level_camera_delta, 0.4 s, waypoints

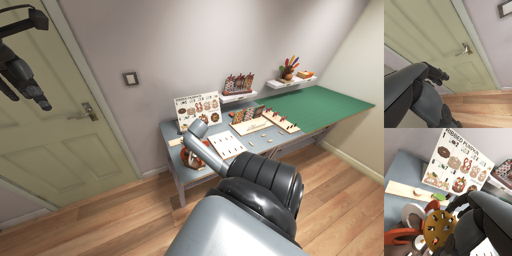R 25 558 530, 0 100 0, 11 0 99, 52, tips 16 -2 124, 27 89 125, 6 45 63, -14 43 57. L -390 154 294, 0 100 0, 81 0 -59, 96, tips 17 13 122, 29 -106 123, 6 -107 125, -18 -107 121. Camera 726, 0 65 76, 100 0 0

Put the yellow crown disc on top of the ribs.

R500511500500500500485t503528500i498472497m500500500r500500500 L500500500
